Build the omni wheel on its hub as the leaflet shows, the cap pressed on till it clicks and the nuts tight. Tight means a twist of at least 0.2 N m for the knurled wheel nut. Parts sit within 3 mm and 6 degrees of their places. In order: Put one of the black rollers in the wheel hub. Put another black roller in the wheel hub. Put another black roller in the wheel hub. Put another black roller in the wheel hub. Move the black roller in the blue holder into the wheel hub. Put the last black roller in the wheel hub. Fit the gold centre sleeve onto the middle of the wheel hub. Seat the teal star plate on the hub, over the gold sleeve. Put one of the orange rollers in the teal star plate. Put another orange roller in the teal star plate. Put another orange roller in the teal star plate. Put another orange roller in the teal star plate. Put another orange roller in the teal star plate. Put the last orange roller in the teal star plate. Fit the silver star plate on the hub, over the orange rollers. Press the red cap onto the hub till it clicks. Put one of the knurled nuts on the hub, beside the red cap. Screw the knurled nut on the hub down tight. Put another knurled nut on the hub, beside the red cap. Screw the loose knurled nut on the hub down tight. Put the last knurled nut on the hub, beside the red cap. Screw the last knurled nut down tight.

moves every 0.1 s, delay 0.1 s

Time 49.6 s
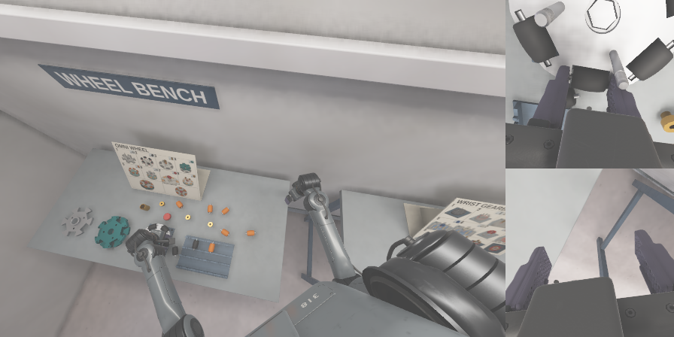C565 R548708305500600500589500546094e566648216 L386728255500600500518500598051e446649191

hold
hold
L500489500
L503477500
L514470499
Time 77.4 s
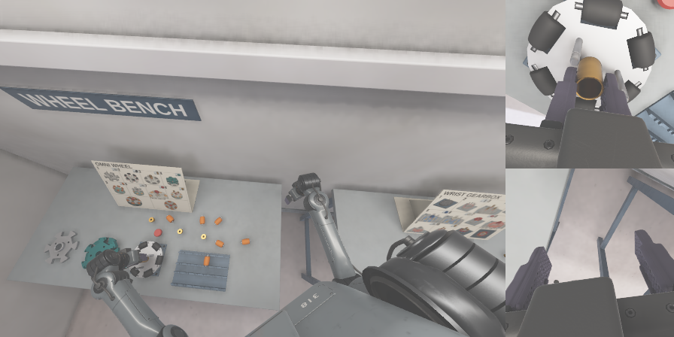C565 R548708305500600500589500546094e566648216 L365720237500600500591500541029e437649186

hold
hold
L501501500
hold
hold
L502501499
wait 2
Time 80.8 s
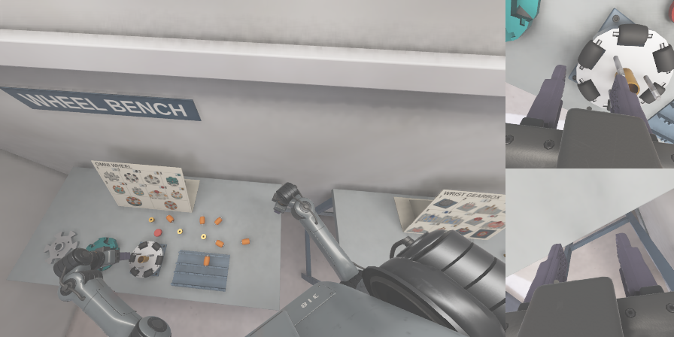C565 R526712294500600500540500592056e573648218 L347710239500600500596500527051e423643193

R480503490500482500500 L474500503500507500500
R479503490500482500500 L477499502500506500500
R481503491500483500500 L482499501500504500500
R486502493500486500500 L486500501500503500500
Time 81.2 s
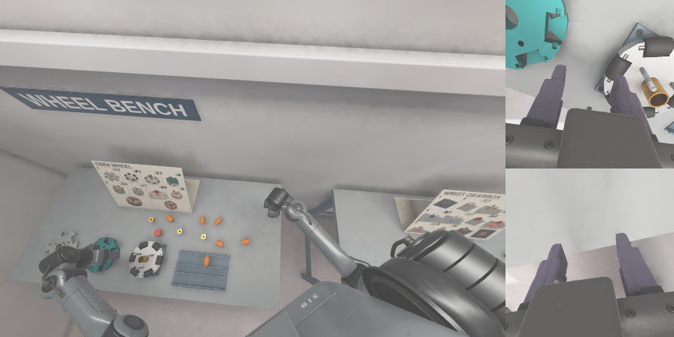C565 R517713290500600500513500599056e575648222 L335710241500600500599500517051e411637196

R489501495500491501500 L488500501500503500500
R494501498500495501500 L492499501
hold
R501500500
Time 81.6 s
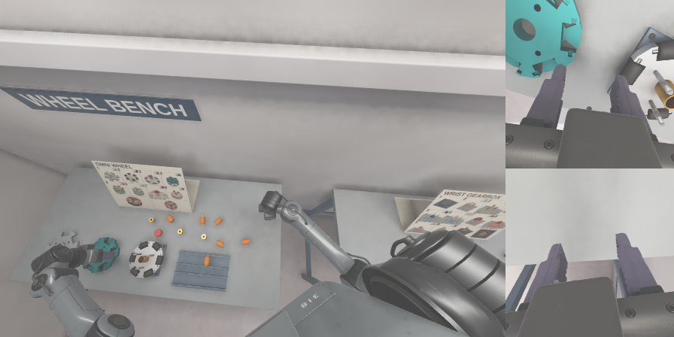C565 R512714288500600501498499600056e575649224 L331710241500600500599500513051e405632197

hold
hold
L499500497 B501500499
L499500494500499500500 B501499496
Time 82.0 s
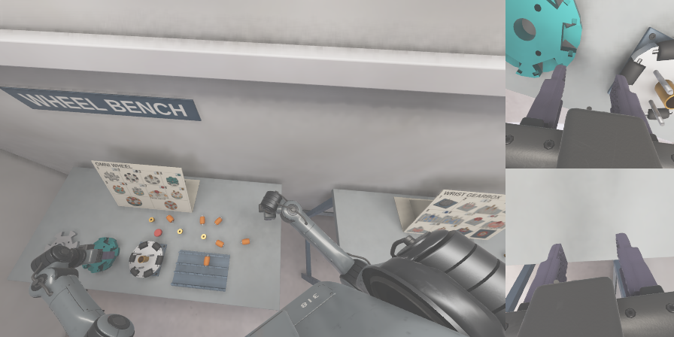C565 R512714288500600501497499600056e575649224 L330710241500600500599500513051e405632197

L498500490 B502499494
L499501486500498500500 B503499492
L498500481 B504498490
L497500478500498500500 B505498487
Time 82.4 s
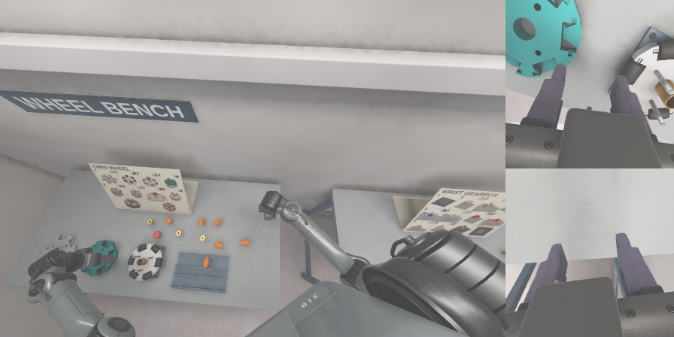C565 R512714288500600500497500600056e575649224 L330710237500600500599500515051e406634195

L498501475500497500500 B505498485
L497500472500496500500 B506497483
R500500499 L498500468500496500500 B506497482
L499500467500496500500 B507497481
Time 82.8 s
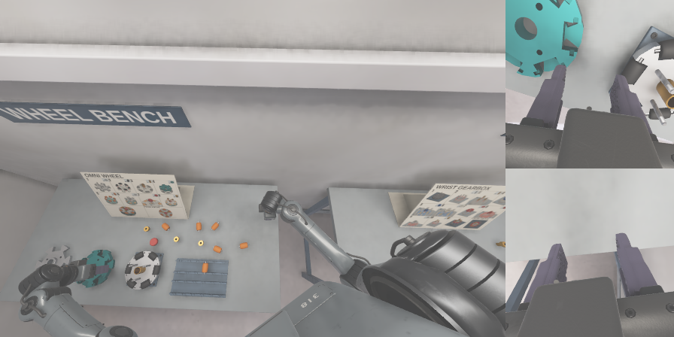C565 R512714288500600500497500600056e575649224 L328710226500600500598500519051e408636190

L498500464500496500500 B507497480
L498500462500495500500 B508496478
L500500461500495500500 B508496477
L501500461500495500500 B508496477
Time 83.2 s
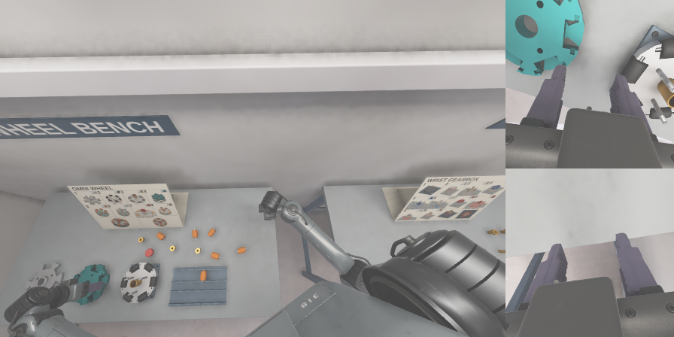C565 R512714288500600500497500600056e575649224 L327710212500600501597500525051e411639185

L501500460499495500500 B508496477
L501500460499495500500 B508496477
L502500461500496500500 B508496477
L503501461500496500500 B508496477
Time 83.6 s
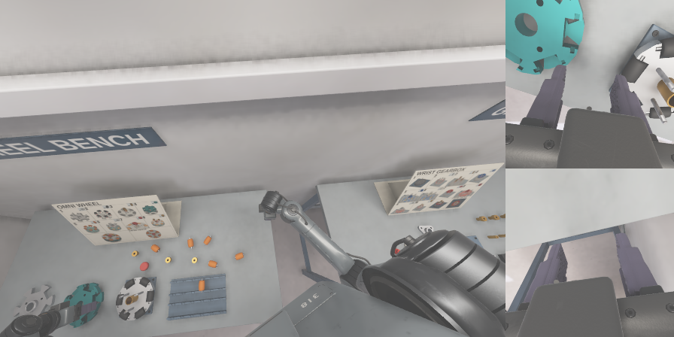C565 R512714288500600500497500600056e575649224 L328710193500600500594500533051e414641177

L504500463500495500500 B508496478
L504500465500495500500 B508497480
L504500467500496500500 B507497481
L504500469500497500500 B506497482
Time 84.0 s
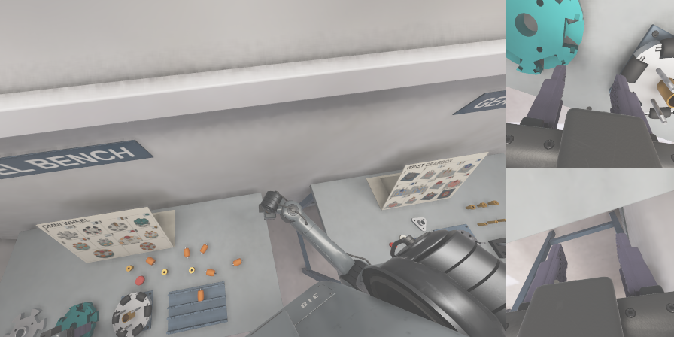C565 R512714288500600500497500600056e575649224 L329710176500600501592500540051e416642172

L505500473500497500500 B505497484
L505500476499497500500 B505498486
L504500479499497500500 B505498488
L502500483500498500500 B504498490
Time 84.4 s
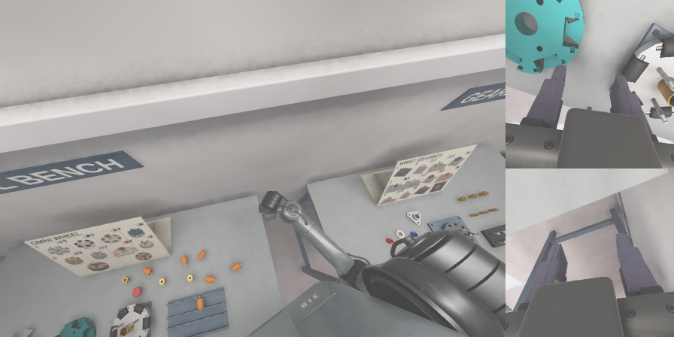C565 R512714288500600500497500600056e575649224 L331710165499600501590500543051e418642169

L502500488500499500500 B503499492
L502500491500499500500 B502499494
L501500494
hold
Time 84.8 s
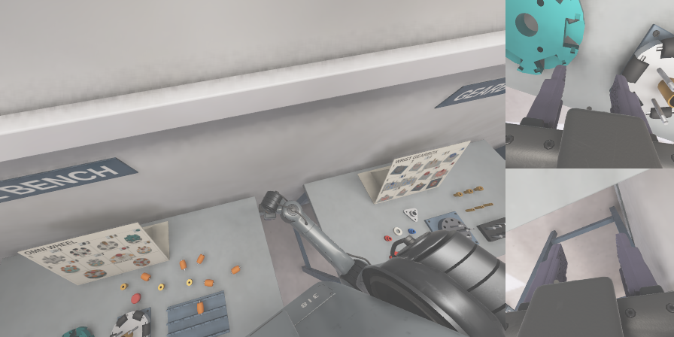C565 R512714288500600500497500600056e575649224 L332710158499600500589501546051e418642166

hold
hold
hold
hold
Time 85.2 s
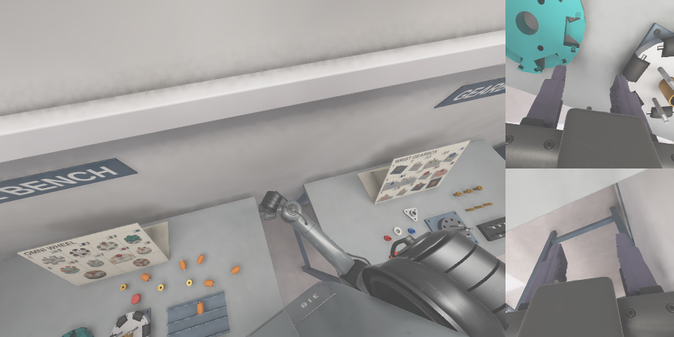C565 R512714288500600500497500600056e575649224 L332710157499600500589501546051e418642166

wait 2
R500499500e499504498 L500499500e500504502
Re498508497 Le500509503
Re497511496 Le500512505
Re496513495 Le500514506
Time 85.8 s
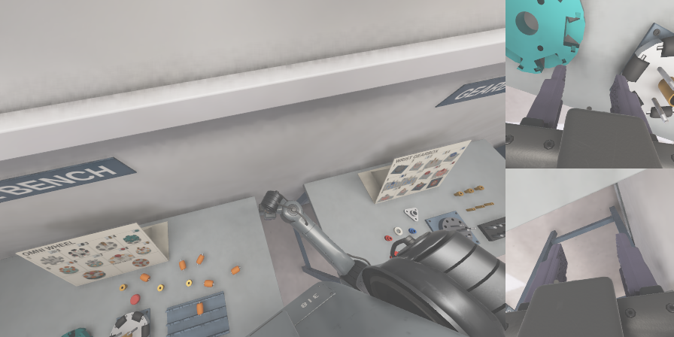C565 R512712288500600501497499600056e575649223 L332708157499600500589500546051e419642167

Re495515495 Le500516507
Re494517494 Le499518508
Re494519494 Le498519509
Re493520495 Le497520510
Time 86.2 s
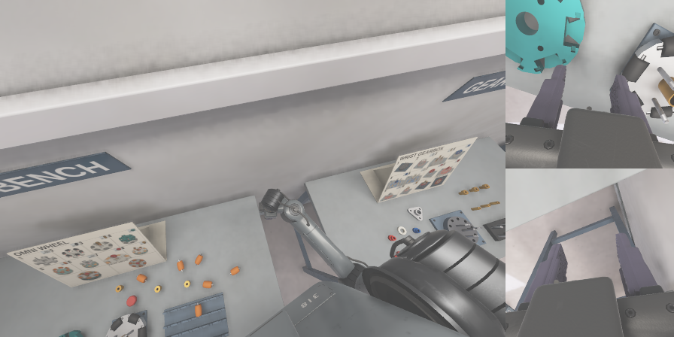C565 R512705288500600501497499600056e573648221 L332702157499600500589501546051e419643170

Re493520495 Le497520510
Re493520496 Le496519510
Re493520496 Le496519510
Re493520497 Le496518509
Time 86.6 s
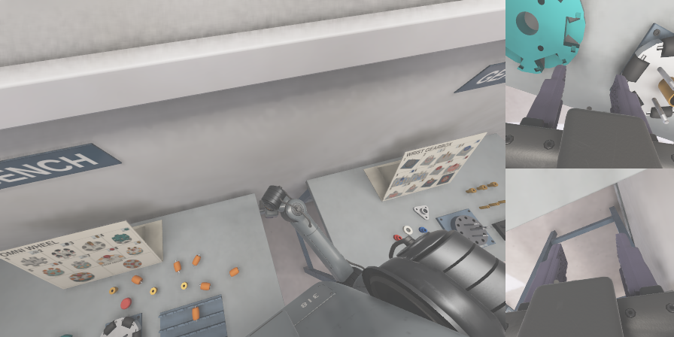C565 R512696288500600501497499600056e570648219 L332692157499600500589501546051e417642174

Re493518498 Le495516508
Re494516499 Le496514507
R500501500e495513500 Le496511505
Re496511500 L500501500e497509504
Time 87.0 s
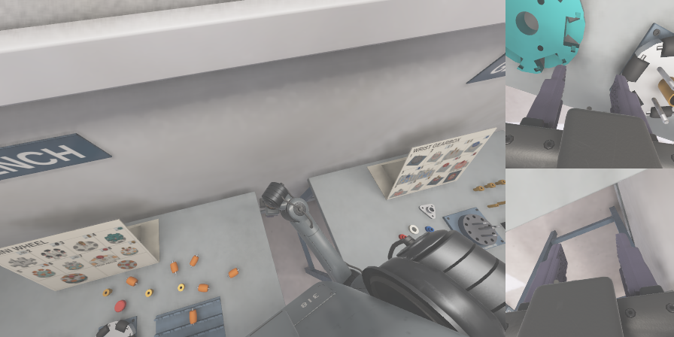C565 R512688288500600500497499600056e567648218 L332684157499600500589501546051e416642178

L500501500e498507503
Le499504501
hold
hold
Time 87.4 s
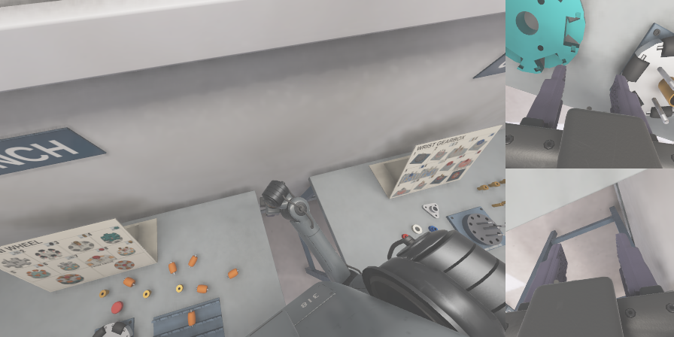C565 R512685288500600501497499600056e566648217 L332681157499600500589501546051e415641179

L490506499
L479512498
L467517497500501500500
L462521497
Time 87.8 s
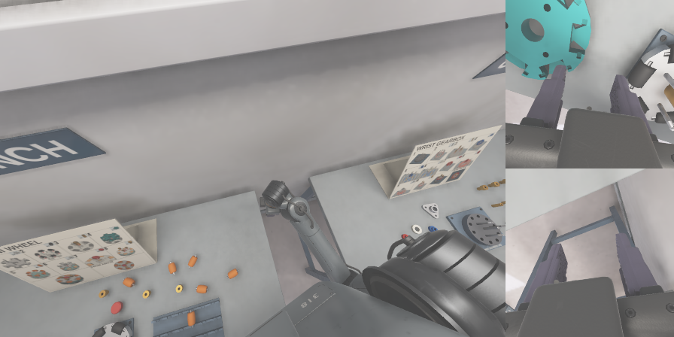C565 R512685288500600501497499600056e566648217 L328684157500600500589500546051e412639176

L472521497
L485519499500500500500
L495513500
hold
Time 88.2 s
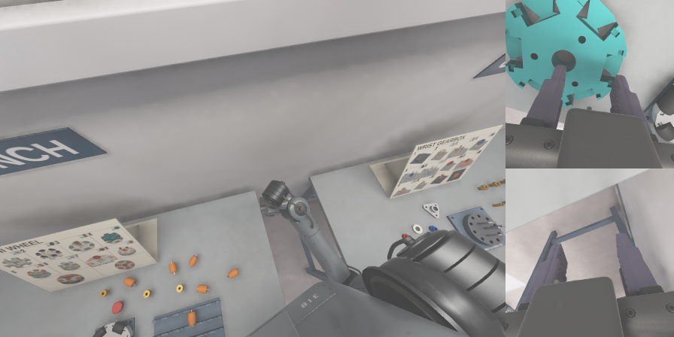C565 R512685288500600500497500600056e566648218 L316693156501600500589499545051e402632166

hold
hold
hold
L500502500498500499500
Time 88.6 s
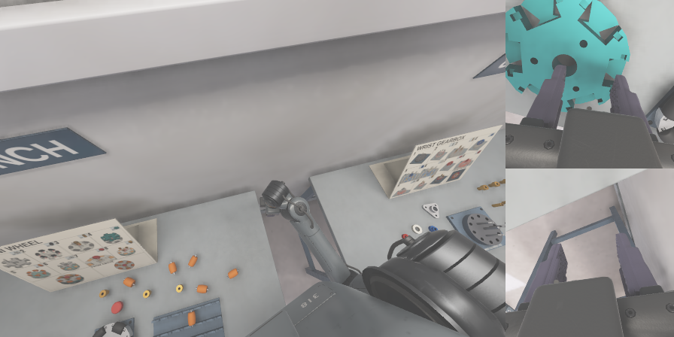C565 R512685288500600500497500600056e566648218 L315694156500600500589500545051e402632166

L500503499495500498500
L500504499492500496500
L501505499491500495500
L501505498490500495500
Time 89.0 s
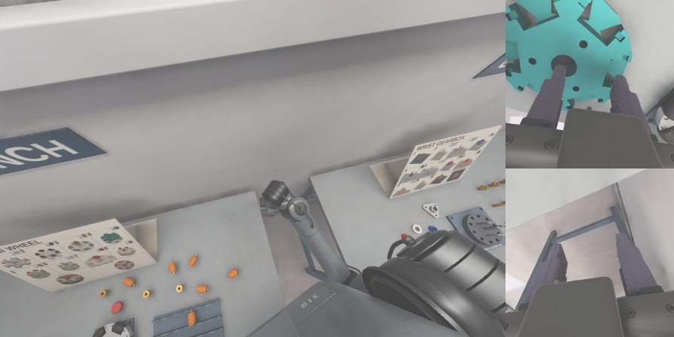C565 R512685288500600500497500600056e566648218 L315695156504600493589500545051e401631165

L502506498490500495500
L501504498492500496500
L500503499495500498500
L500504499497500499500
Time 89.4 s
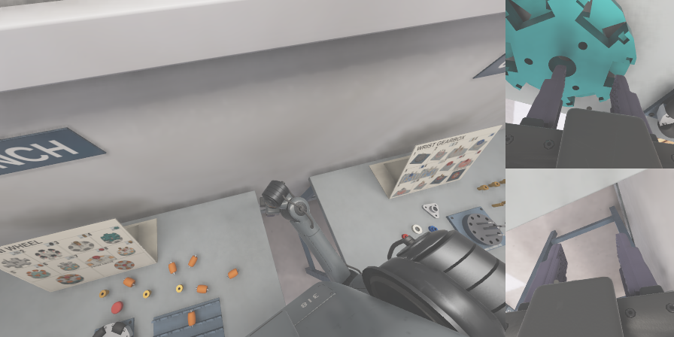C565 R512685288500600501497499600056e566648218 L316697155511597478589500545051e397627163

L501506500
L500505500
L499504500
L498502502
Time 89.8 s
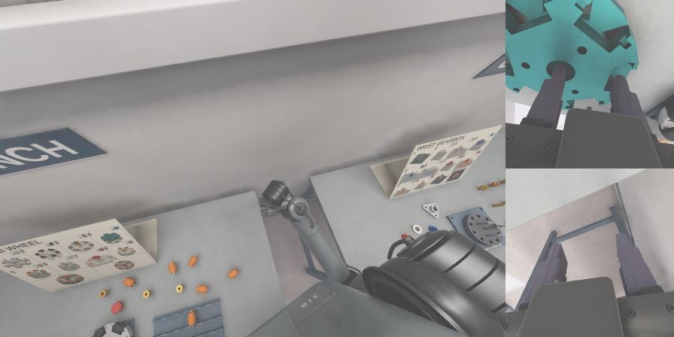C565 R512685288500600501497499600056e566648218 L316699155512597477589500545051e396626163

L498501503
L499501504
L499502503
L499503502501500501500
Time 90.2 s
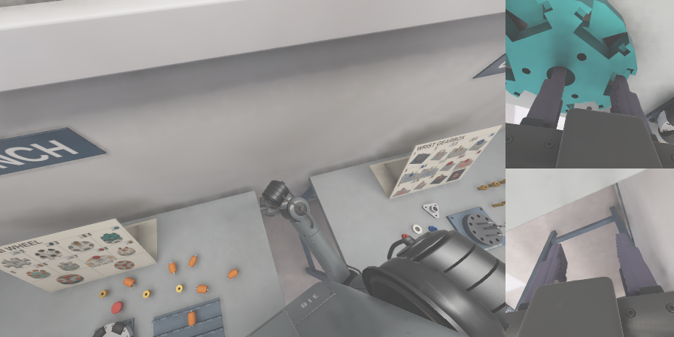C565 R512685288500600500497500600056e566648218 L315700156511597477589500545051e395626164

L500504501503500501500
L501505502508501503500
L501505501512501506500
L501505500512500506500
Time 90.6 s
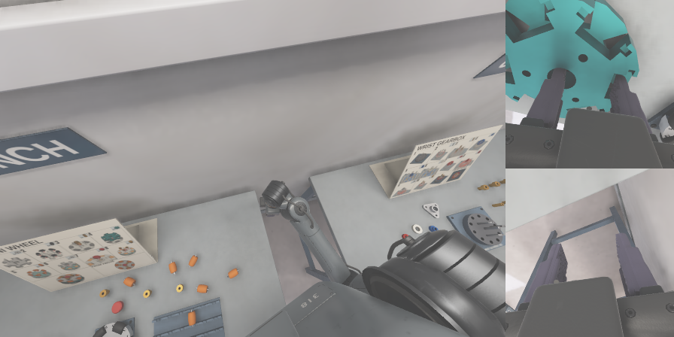C565 R512685288500600500497500600056e566648218 L315701156507599484589500545051e397627164

L501505500510500505500
L500503500507500504500
L500503500505500503500
L500501500503500501500
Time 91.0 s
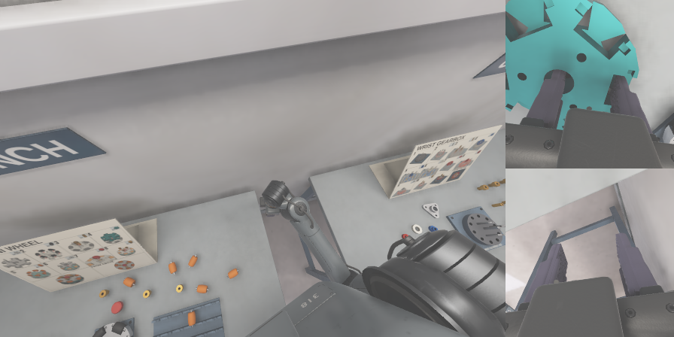C565 R512685288500600500497500600056e566648218 L315703156500600498589501545051e401631163

L500500500
hold
hold
L499500499500500500477
L498500499
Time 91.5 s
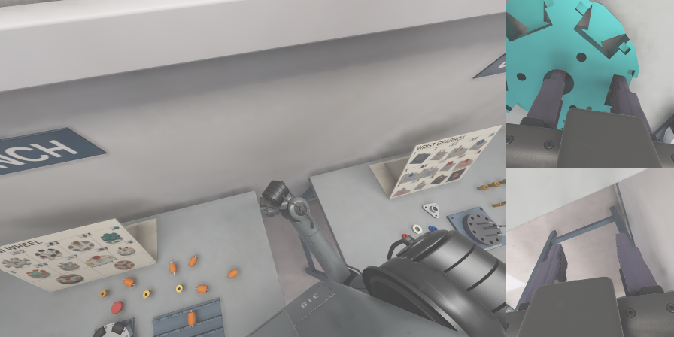C565 R512685288500600501497499600056e566648218 L315703156500600500589500545051e401631163

hold
hold
L500500499500500500500
hold
hold
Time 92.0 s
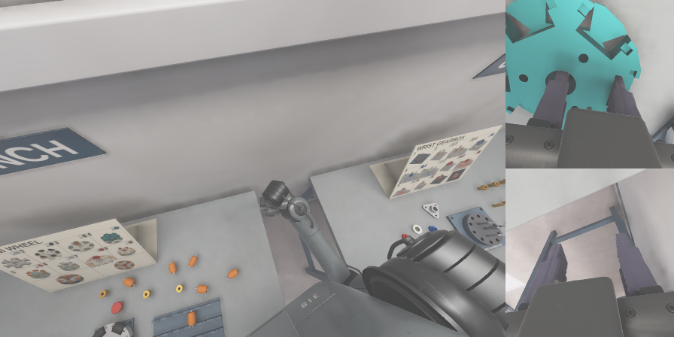C565 R512685288500600501497499600056e566648217 L315703156500600500589500545044e401630163

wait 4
L500500500
L500499500
L501492500
L503481501
L510467503500502501500
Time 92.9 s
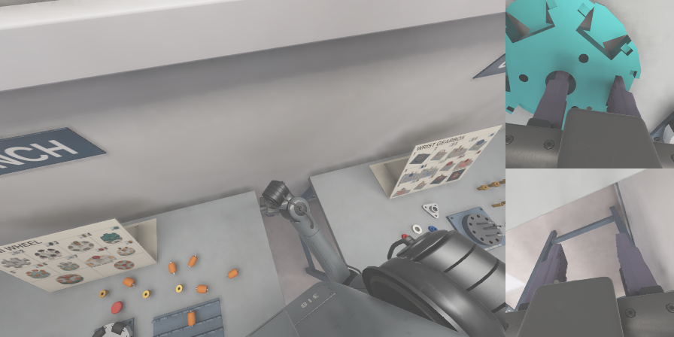C565 R512685288500600500497500600056e565648218 L316702156501600500589499545044e401631163

L522459506500505501500
L535461507500506501500
L541465508499506500500
L545471509499506500500
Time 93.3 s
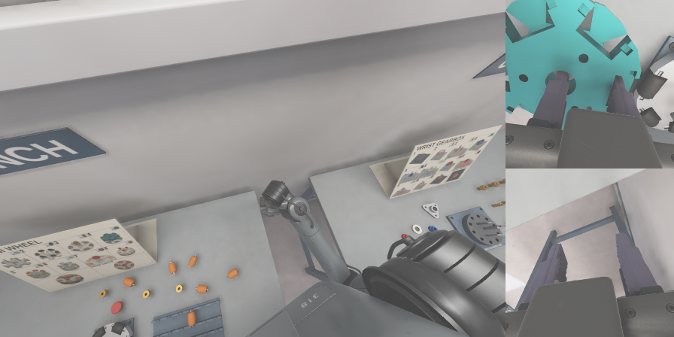C565 R512685288500600501497499600056e566648218 L328686159500600501592500539044e410638173

L547478510500507500500
L551487511500508500500e537511539
L552492511499508500500e548513526
L552493511499508500500e554513518
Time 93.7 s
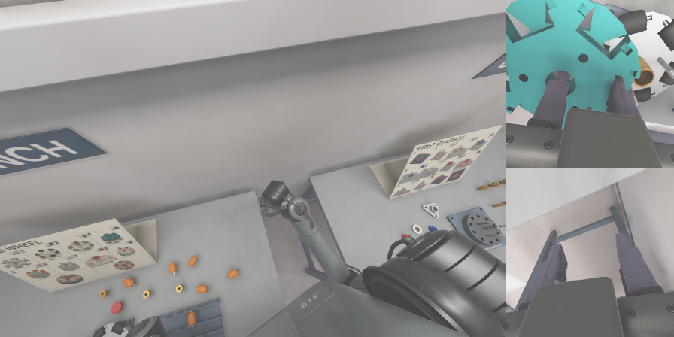C565 R512685288500600501497499600056e566648218 L350679163500600501596499528044e424644192

L551494511499508501500e553508517
L542497509500507501500e543503516
L530500507500505500500e530500513
L515499503e516500508
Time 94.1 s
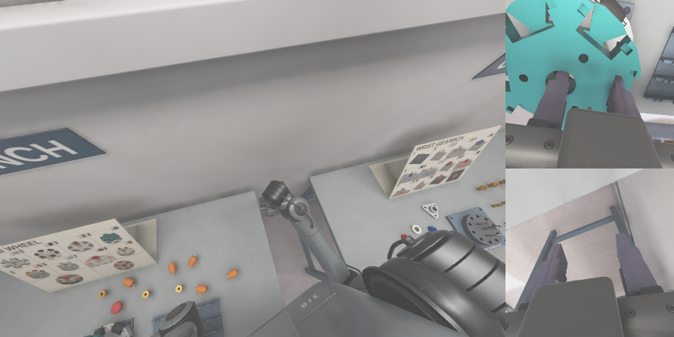C565 R512685288500600501497499600056e565648218 L370679168501600501598499518044e445648199

L504497501e506500504
Le501500502
L498496500500500502500
hold
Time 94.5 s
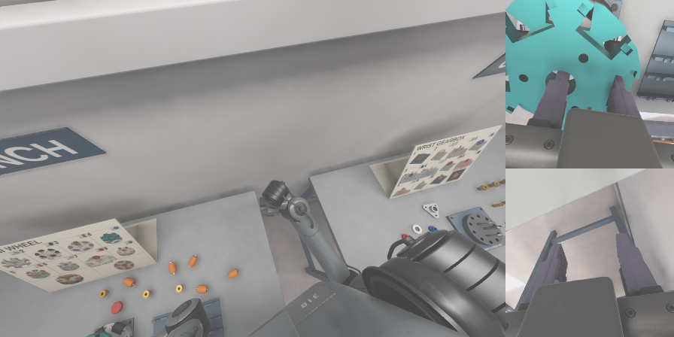C565 R512685288500600501497499600056e566648218 L373679168501600500599499516043e450648201

hold
L498499500499500502500
L498501500
L499502500
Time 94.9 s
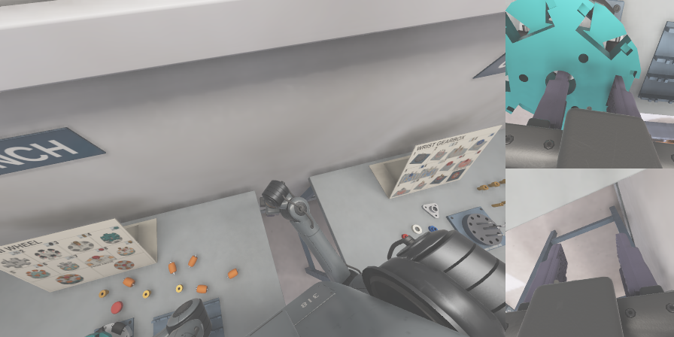C565 R512685288500600501497499600056e566648217 L373680168500600500599500516043e450648201

L499500500500500502500
L498499500
L499501500500500500514
L499500500500500500504
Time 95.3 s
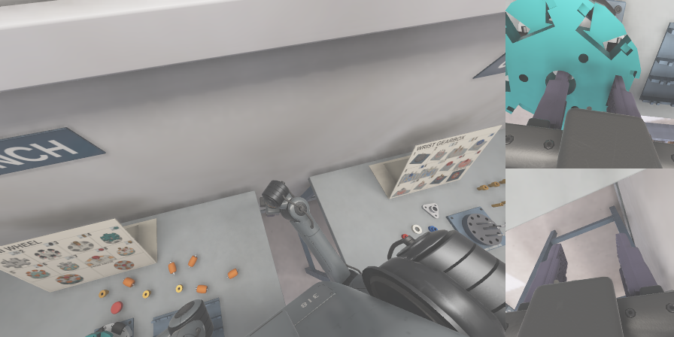C565 R512685288500600501497499600056e565648217 L373681168499600500599501516043e451648200

hold
hold
L500501500
hold
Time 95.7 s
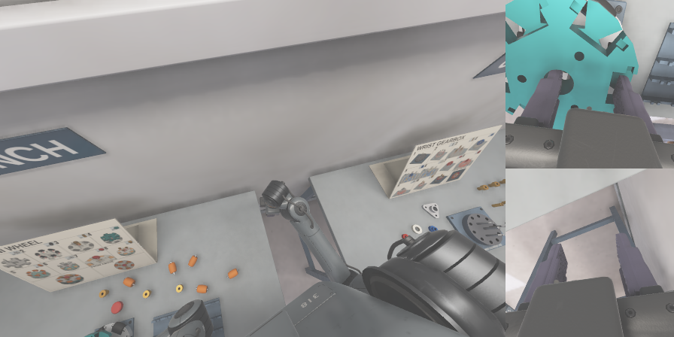C565 R512685288500600500497500600056e566648218 L372681168499600500599501516051e451648200

hold
hold
hold
L500496500
L500492500
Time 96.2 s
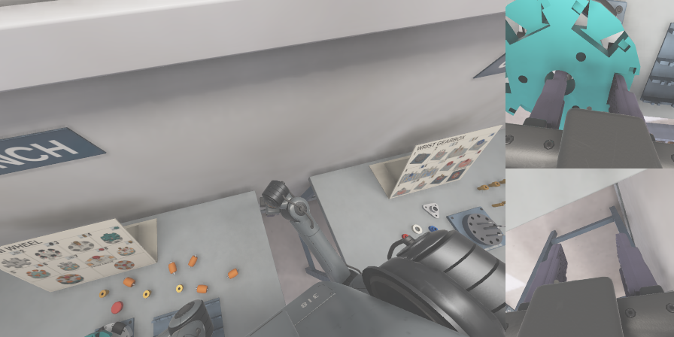C565 R512685288500600500497500600056e566648218 L373681168499600500599501516047e451648200

L500490501
L500489500
L500490498500499501500
L499491495499499502508
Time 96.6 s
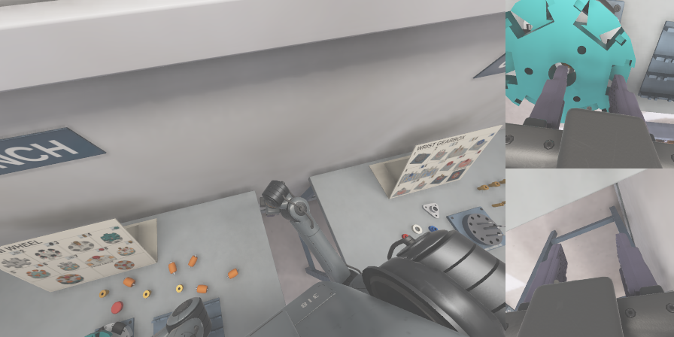C565 R512685288500600501497499600056e566648218 L373677168498600500599502517047e450647201

L497493488499500503500
L495496478499500503500
L493498468500500502500
L493499463
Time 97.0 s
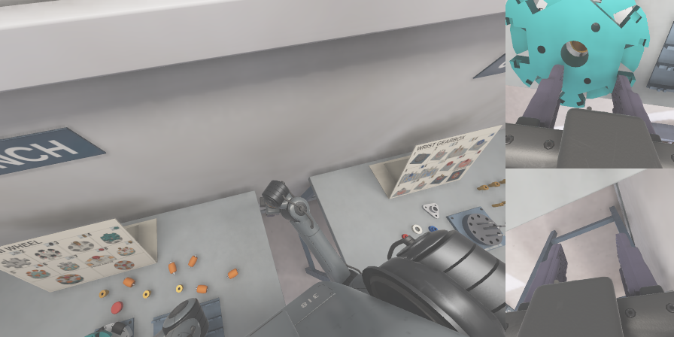C565 R512685288500600501497499600056e566648217 L371674161494600499598506517055e448647201

L493499469
L496500479
L499500489
hold
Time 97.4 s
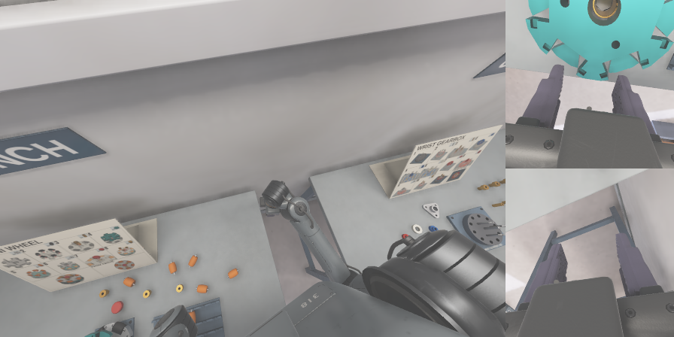C565 R512685288500600500497500600056e566648217 L369674150494600499598506517055e440648197

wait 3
L499500501 B500500501
L499500502500501500500
L499500503 B500500502
L499500504 B500500504
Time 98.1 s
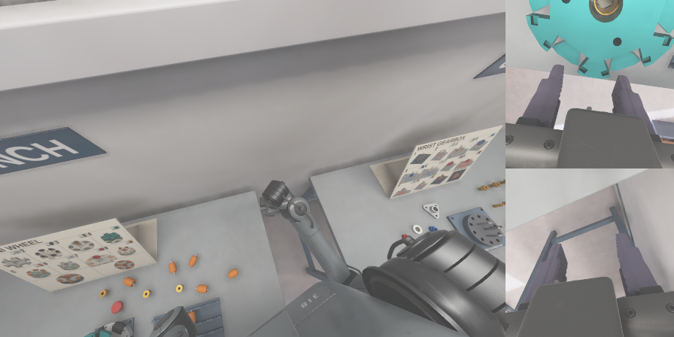C565 R512685288500600500497500600056e566648218 L368674149494600499598506517055e440648196

L498500504500501500500 B500500505
L498500505 B500500505
L498500506500501500500 B500500505
L498500506500501500500 B500500506
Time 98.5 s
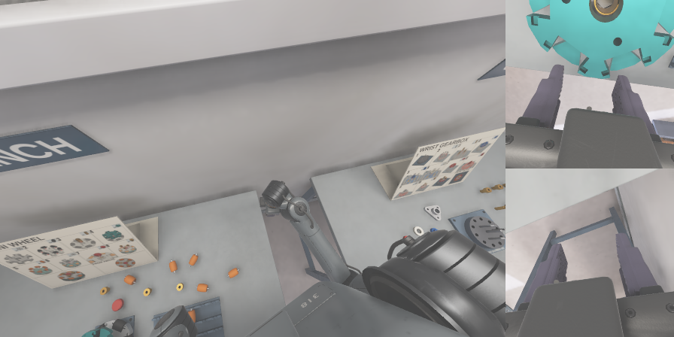C565 R512685288500600500497500600056e566648218 L368674151494600499599506515055e440648197

L498500507500502500500 B500500507
L497500509e499499504 B500500508
L497500510500502500500 B500500509
L497500510500502500500 B500500510
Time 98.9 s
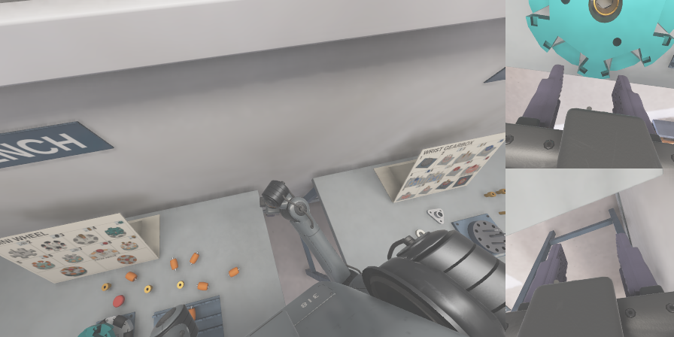C565 R512685288500600500497500600056e566648218 L367674154494600499599506513055e441647197

L497500510500502500500 B500500511
L496500511500502500500 B500500511
L496500512500502500500 B500500512
L497500513500503500500 B500500513
